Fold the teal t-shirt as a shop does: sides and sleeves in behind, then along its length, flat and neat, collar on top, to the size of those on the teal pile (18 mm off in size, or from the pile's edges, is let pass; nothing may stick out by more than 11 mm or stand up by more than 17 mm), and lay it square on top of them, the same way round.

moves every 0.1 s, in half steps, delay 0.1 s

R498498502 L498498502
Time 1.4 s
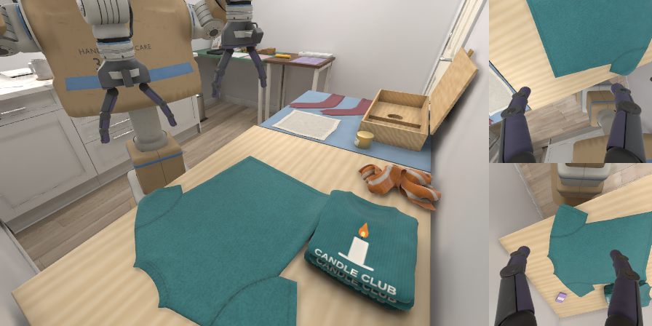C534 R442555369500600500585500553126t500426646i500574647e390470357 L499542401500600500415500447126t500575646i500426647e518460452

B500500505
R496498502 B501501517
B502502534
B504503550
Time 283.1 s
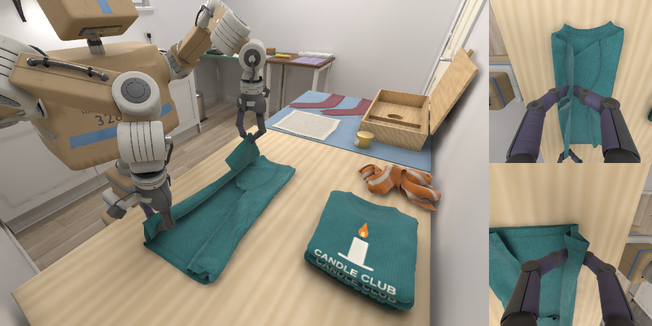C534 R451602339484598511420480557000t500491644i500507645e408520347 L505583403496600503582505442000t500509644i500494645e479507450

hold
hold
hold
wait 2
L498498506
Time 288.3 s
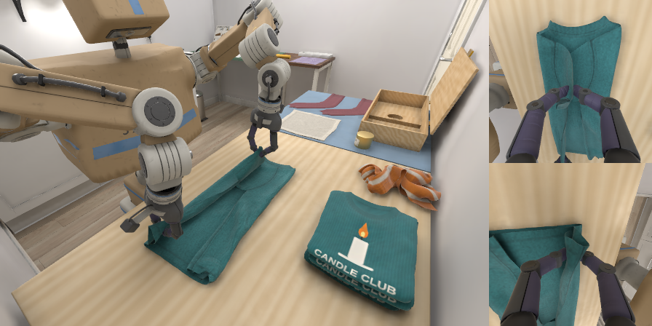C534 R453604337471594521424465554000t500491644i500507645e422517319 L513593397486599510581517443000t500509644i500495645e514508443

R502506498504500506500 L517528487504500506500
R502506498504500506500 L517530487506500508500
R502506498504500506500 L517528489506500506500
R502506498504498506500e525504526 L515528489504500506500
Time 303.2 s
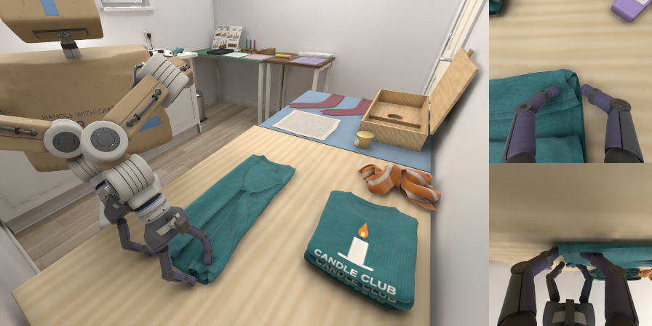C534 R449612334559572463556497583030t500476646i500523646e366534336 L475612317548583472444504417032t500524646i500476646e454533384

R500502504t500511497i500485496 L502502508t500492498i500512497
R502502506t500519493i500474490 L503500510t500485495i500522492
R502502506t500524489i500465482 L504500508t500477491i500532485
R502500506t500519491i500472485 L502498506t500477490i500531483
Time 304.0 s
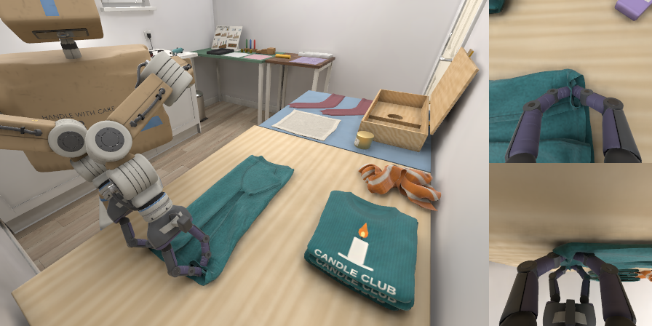C534 R450613335559572463556498583001t500489643i500507642e368535337 L476612318548583472444504417000t500510643i500494641e456532385

R502502506t500520490i500473484 L504500506t500482491i500524487
R502502506i500472483 L504502508t500480489i500527484
R502502508t500520489 L504502508t500479489
R502502506t500521489 L504502508i500527483
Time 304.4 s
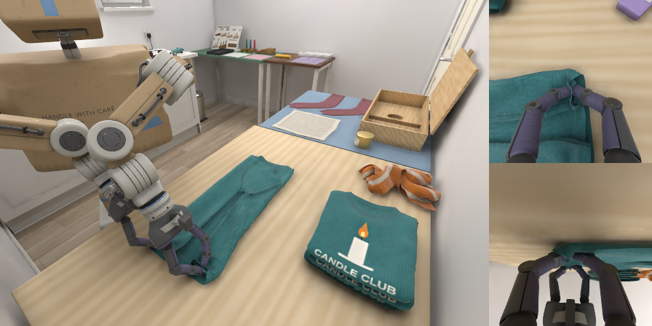C534 R450613335559572463556497583001t500490643i500507643e368535337 L477613319548583472444504417000t500510643i500495642e458532385

R502502506
L502502506
hold
Ri500471482
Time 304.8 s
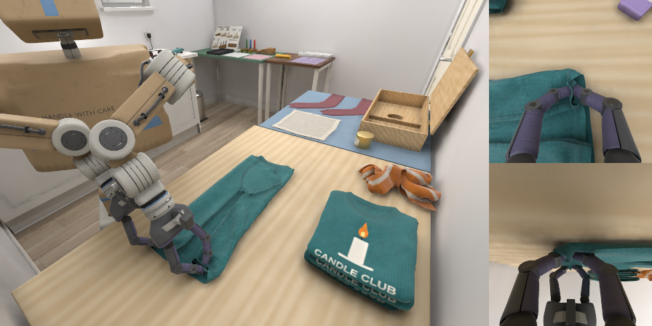C534 R451613336559572463556497583001t500490643i500507643e369535337 L477612320548583472444504417000t500510643i500495642e458531385

hold
hold
L502500504
hold
L502502504
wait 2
R498498502t500518491i500474485 L496498502t500481491i500524486
R494496502t500506497i500490495 L492496498t500494497i500509496
R494496500t500492502i500509502 L492494498t500509502i500490503
R494496498t500486503i500516504 L494494500t500514502i500482504
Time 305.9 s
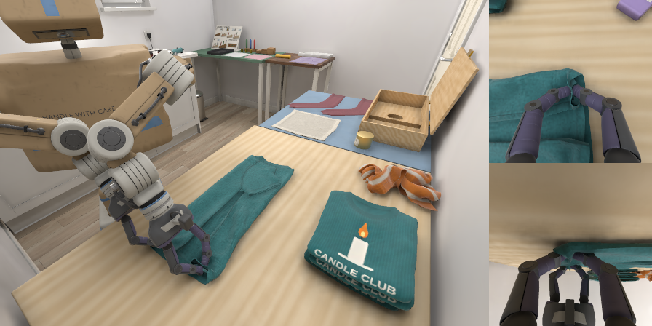C534 R450612336559572463556497583004t500488643i500508643e368535337 L476612319548584472444504417002t500512644i500494643e457532385

Rt500485503i500518504 L496494500t500515502i500479504
R496496500t500492501i500516503 L498496498t500508501i500482503
R496498500t500498500i500513502 L498498500t500502501i500487502
R496498498t500501500 L498498500t500499500
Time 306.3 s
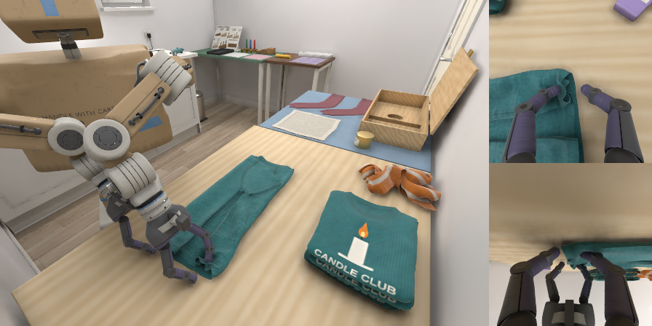C534 R449612335559572463556497583033t500475646i500525646e367534336 L476612318548583472444504417035t500525646i500473647e455532385

L498498500
R498500500i500504501 L498498500i500498501
R498500500i500502501 L498498500i500500501
R498500500i500501501 Li500502500
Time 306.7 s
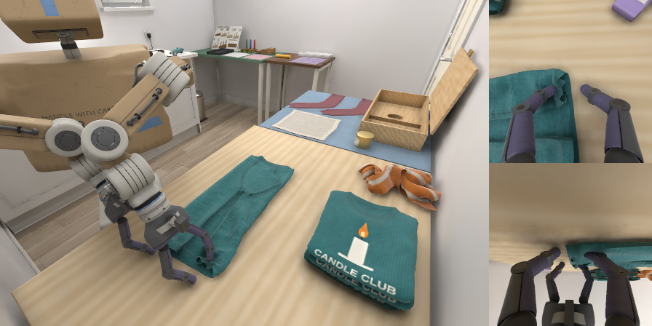C534 R449612334559572463556497583036t500476646i500529647e367534336 L475612317548583472444504417038t500524646i500470648e454532385

R498500500i500499501 L498500502i500504499
R498498500i500498501 L498498502i500505499
R498490500i500497500 L498488502i500505499
R500480500i500496500 L500478504i500505499
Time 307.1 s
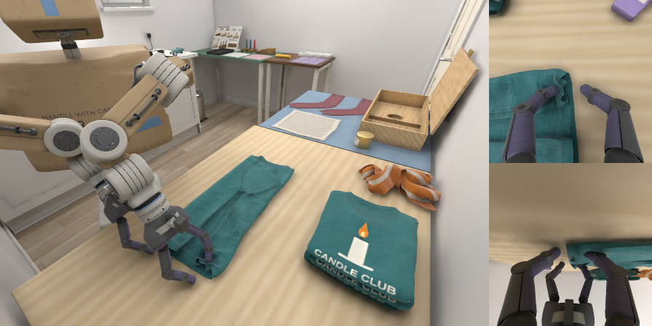C534 R449612334559572463556497583035t500476646i500528648e366534336 L475611317548584472444504417034t500524646i500474647e454532385

R502470502 L502470506
R504466506i500497499 L504466508
R505468512 L507468512
R509472519 L511472519
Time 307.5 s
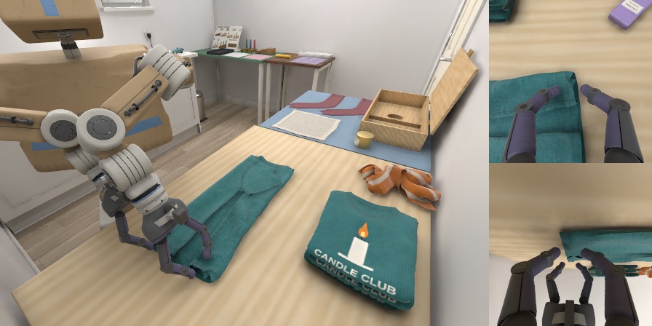C534 R450606335559572463556497583031t500476646i500524647e366530337 L476605318548583472444504417031t500524646i500477646e456528386

R513482523 L515482523
R517488525 L515488525
R513494521 L513494525
R509496519 L511496519
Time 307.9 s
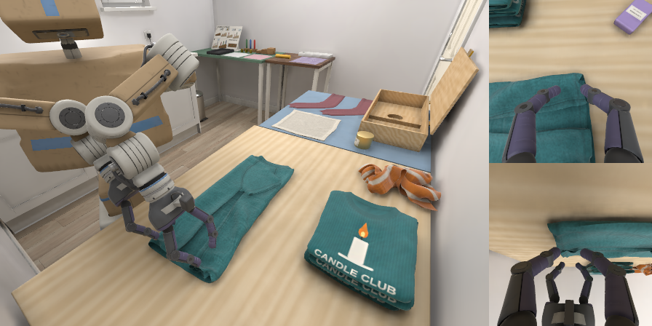C534 R453603339558572463556498583031t500476646i500523647e370529340 L479603323548583472444504417031t500524646i500477646e462523388

R505498510 L505496510
L500498506
R498498502
hold
hold
